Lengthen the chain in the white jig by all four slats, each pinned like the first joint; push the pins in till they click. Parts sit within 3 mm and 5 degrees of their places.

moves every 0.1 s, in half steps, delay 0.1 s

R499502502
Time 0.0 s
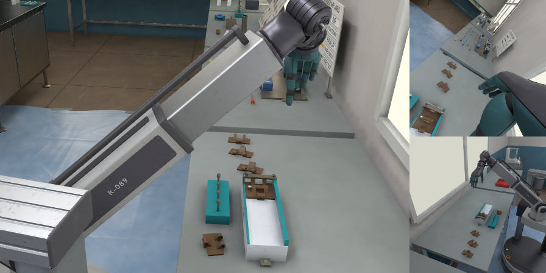C526 R554589497500600501523499597093t515490622i521603619m504605623r487605619l472601598e532555464

Rm500499500
Ri498500500m500485501r500493502l500498501
Ri496500500m500461494r500464501l501481507
Ri495500500m501443477r501442485l504457503
Rm502450466r503440464l509440482
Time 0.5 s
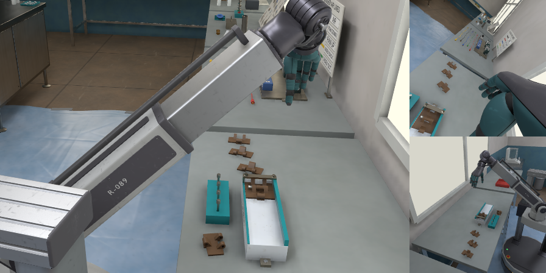C526 R554589497500600501523499597090t515490622i519603619m504587623r487593622l472596601e532555464

Rm502472471r504463462l509453467
Rm501490484r503485473
Rm501497494l502495488
Rr500499495l502498494
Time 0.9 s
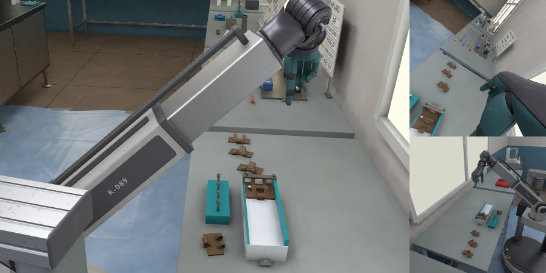C526 R554589497500600501523499597065t515490622i516603619m506538589r491533584l480534577e532555464

R503508507500504500500t500504500i499497501r500499497
R505514518500510500500t500508500i499494502
R507524532502518501500t500510500i500491503
R508536545503526502500t500510500i500490503
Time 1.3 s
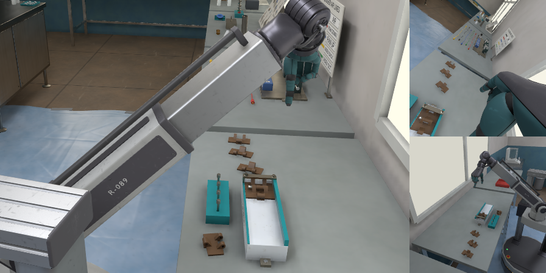C526 R555590498500600501527499596059t515494622i515600620m507536587r491531579l482532571e532556465

R511546558503534502500t500511500i500490502
R516556572503544502500t500511500i500490502
R519562579506548502500t500510500i500489501
R516564582506550502500t500507500i500489501
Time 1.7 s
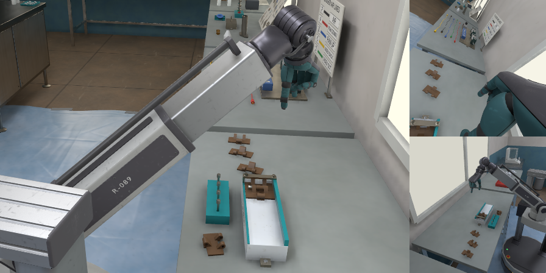C526 R558599510498600503550498587040t515507622i515588622m507536587r491531578l482532571e529565476

R516562582506552502500t500506500i500489500
R518564583506552502500t500504500i500490500
R518564583506550502500t500505500i500494500
R518564583505550503500t500507500i500496500
